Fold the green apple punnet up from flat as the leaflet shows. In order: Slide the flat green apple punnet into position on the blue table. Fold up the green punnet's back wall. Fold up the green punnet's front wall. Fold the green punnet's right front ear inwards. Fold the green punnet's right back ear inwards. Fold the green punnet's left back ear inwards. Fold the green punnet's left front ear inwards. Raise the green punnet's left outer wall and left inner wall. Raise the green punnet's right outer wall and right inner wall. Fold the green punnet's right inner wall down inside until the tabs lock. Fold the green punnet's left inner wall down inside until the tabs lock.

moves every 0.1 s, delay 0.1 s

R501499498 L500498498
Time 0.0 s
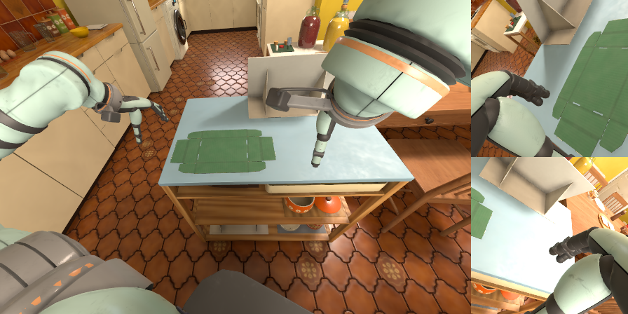C549 R533557307500600500544500590081t513490603i518589604m503590605e592507258 L437575344500600500456500410081t513510603i518411604m503411605e373554279

B504498505
B513494516
R502499500 B526490531
B538486546
R505501505 B548482558
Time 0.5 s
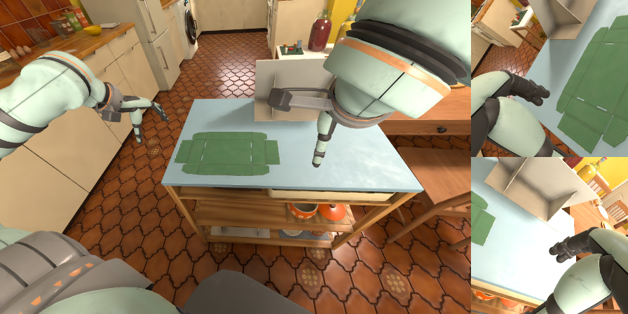C549 R534557308500600500544500590081t513490603i518589604m503590605e593507256 L438575345500600500456501410081t513510603i518411604m503411605e374554282

L504500504 B554480565
B556480567
B555480566
B551481562
B544484554
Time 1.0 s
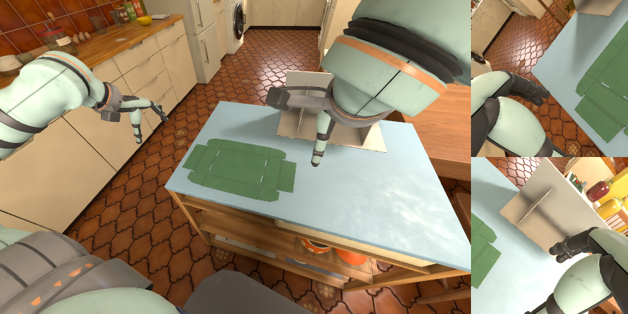C549 R533557307500600500544501590081t513490603i518589604m503590605e590507253 L437575344500600500456500410081t513510603i518411604m503411605e371554280

B534488541
B521492526
B508496511
hold
hold
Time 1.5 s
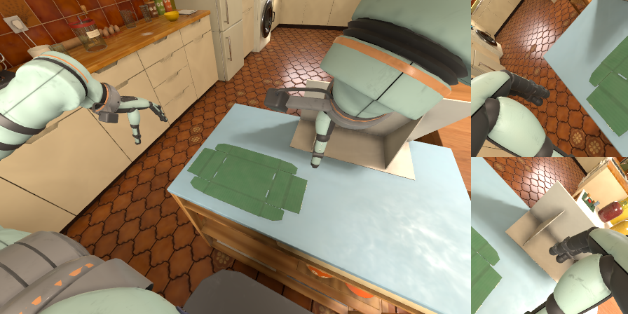C549 R532557306500600500544500590081t513490603i518589604m503590605e591506257 L437575343500600500456500410081t513510603i518411604m503411605e372555277

hold
hold
hold
hold
hold
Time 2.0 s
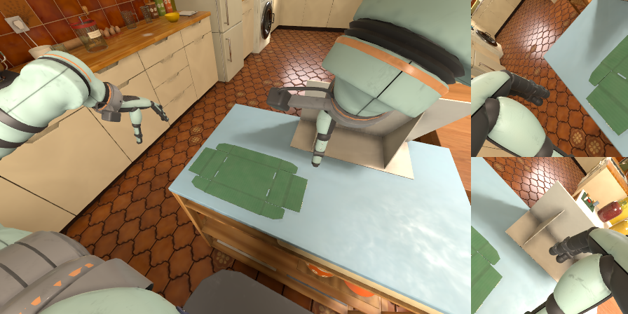C549 R533557307500600499544501590081t513490603i518589604m503590605e592507257 L437575344500600500456500410081t513510603i518411604m503411605e372554279

hold
Lm500501500
R501499499 Li498500500m500513500
Li497500500m500540488
Li496500500m501546471
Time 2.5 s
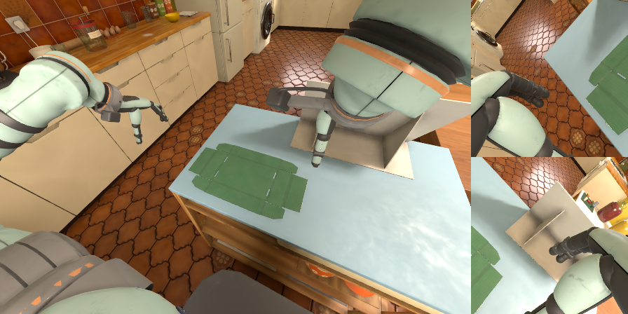C549 R533557307500600500544500590081t513490603i518589604m503590605e592507258 L437575344500600500456500410081t513510603i517411604m503419605e373554279

Li497500500m502536460
Lm502516469
Li499500500
Lm500501494
hold
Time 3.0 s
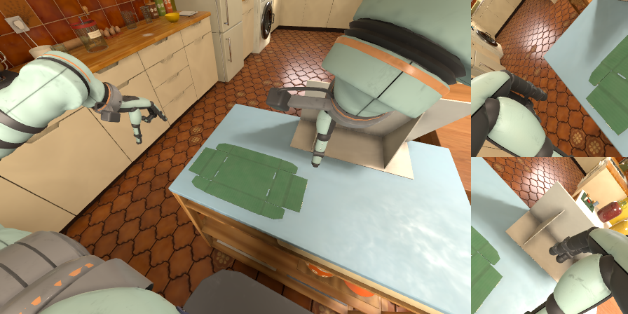C549 R533557307500600500544500590081t513490603i518589604m503590605e592507258 L437575344500600500456500410061t513510603i513411604m505463564e373554279

Rm500499500 Lm500500499
Ri498500500m500487500
Ri497500500m500460488
Ri496500500m501453471
Ri497500500m502464460
Rm502484469
